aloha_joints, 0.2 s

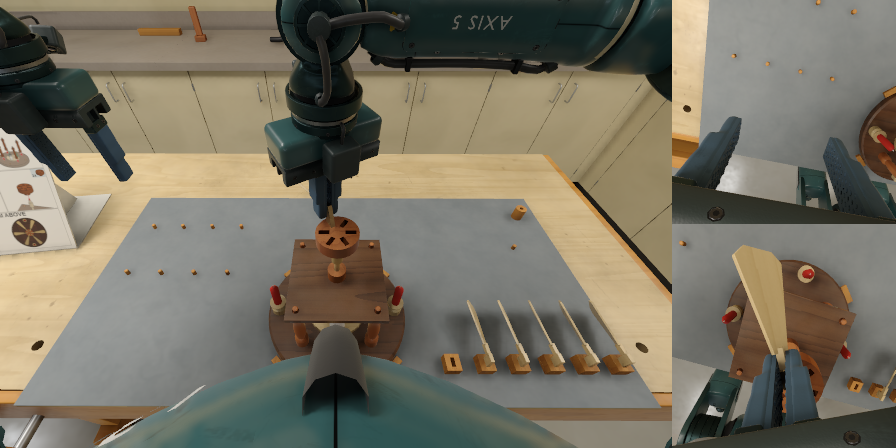R joints 109 15 -90 103 -74 89 -122, 379 13 268, 5 2 -100, 50 -87 1, 5. L joints 103 65 -83 104 -80 107 -139, 425 328 290, 0 0 -100, -1 -100 0, 70. Torso joints 475. Base. Head 0 47. Camera 109 0 522, 68 0 -73, 0 -100 0
[1.798, 1.127, -1.442, 1.810, -1.391, 1.873, -2.434, 0.63, 1.897, 0.261, -1.579, 1.794, -1.296, 1.554, -2.130, 0.05, 0.475, 0.000, 0.000, 0.000, -0.001, 0.821]

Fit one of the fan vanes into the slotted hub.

[1.798, 1.127, -1.442, 1.810, -1.391, 1.872, -2.434, 0.63, 1.888, 0.262, -1.586, 1.804, -1.305, 1.545, -2.124, 0.00, 0.475, 0.000, 0.000, 0.000, 0.000, 0.821]
